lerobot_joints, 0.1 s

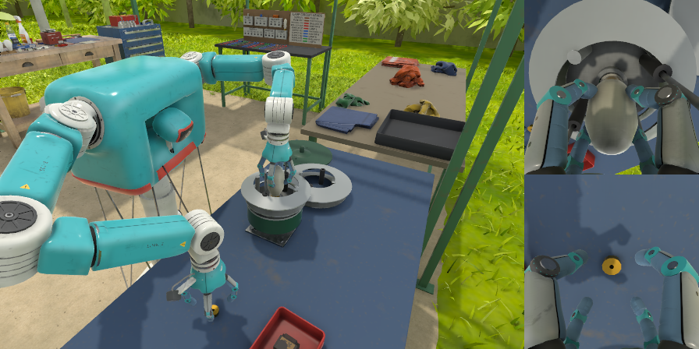R joints 60 74 -80 115 76 -68 -57, 389 -339 58, 1 -1 -100, -40 92 -1, 71, tips 0 -43 123, 42 0 123, 0 42 123, -42 0 123. L joints 95 25 -83 86 -83 82 166, 443 7 193, -1 0 -100, 4 100 0, 45, tips 0 29 122, 29 0 123, 0 -29 122, -29 0 122. Torso joints 443. Base. Camera 629 -704 679, -26 80 -54, 95 31 1
{"right_j1.pos": 60.1, "right_j2.pos": 73.5, "right_j3.pos": -80.4, "right_j4.pos": 114.6, "right_j5.pos": 76.1, "right_j6.pos": -67.7, "right_j7.pos": -57.1, "right_grip.pos": 57, "right_thumb_x.pos": 0.0, "right_thumb_y.pos": -42.6, "right_thumb_z.pos": 123.4, "right_index_x.pos": 42.2, "right_index_y.pos": 0.0, "right_index_z.pos": 123.1, "right_middle_x.pos": 0.0, "right_middle_y.pos": 42.2, "right_middle_z.pos": 123.2, "right_ring_x.pos": -42.4, "right_ring_y.pos": 0.0, "right_ring_z.pos": 123.0, "left_j1.pos": 95.0, "left_j2.pos": 25.1, "left_j3.pos": -82.5, "left_j4.pos": 85.6, "left_j5.pos": -83.4, "left_j6.pos": 81.6, "left_j7.pos": 166.1, "left_grip.pos": 35, "left_thumb_x.pos": 0.0, "left_thumb_y.pos": 28.7, "left_thumb_z.pos": 122.0, "left_index_x.pos": 29.4, "left_index_y.pos": 0.0, "left_index_z.pos": 122.5, "left_middle_x.pos": 0.0, "left_middle_y.pos": -29.2, "left_middle_z.pos": 122.0, "left_ring_x.pos": -28.8, "left_ring_y.pos": 0.0, "left_ring_z.pos": 122.0, "t1.pos": 442.7, "forward.pos": 0.0, "left.pos": 0.0, "turn_left.pos": 0.0}

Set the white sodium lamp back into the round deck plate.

{"right_j1.pos": 60.2, "right_j2.pos": 73.4, "right_j3.pos": -80.4, "right_j4.pos": 114.5, "right_j5.pos": 76.1, "right_j6.pos": -67.7, "right_j7.pos": -57.1, "right_grip.pos": 57, "right_thumb_x.pos": 0.0, "right_thumb_y.pos": -43.4, "right_thumb_z.pos": 123.1, "right_index_x.pos": 42.5, "right_index_y.pos": 0.0, "right_index_z.pos": 123.1, "right_middle_x.pos": 0.0, "right_middle_y.pos": 42.6, "right_middle_z.pos": 123.3, "right_ring_x.pos": -42.2, "right_ring_y.pos": 0.0, "right_ring_z.pos": 123.2, "left_j1.pos": 94.7, "left_j2.pos": 25.1, "left_j3.pos": -82.4, "left_j4.pos": 85.6, "left_j5.pos": -83.6, "left_j6.pos": 81.7, "left_j7.pos": 160.1, "left_grip.pos": 24, "left_thumb_x.pos": 1.0, "left_thumb_y.pos": -0.2, "left_thumb_z.pos": 106.1, "left_index_x.pos": -14.6, "left_index_y.pos": -2.0, "left_index_z.pos": 92.5, "left_middle_x.pos": 9.0, "left_middle_y.pos": 12.8, "left_middle_z.pos": 93.0, "left_ring_x.pos": 5.2, "left_ring_y.pos": -2.0, "left_ring_z.pos": 102.2, "t1.pos": 442.7, "forward.pos": 0.0, "left.pos": 0.0, "turn_left.pos": 0.0}
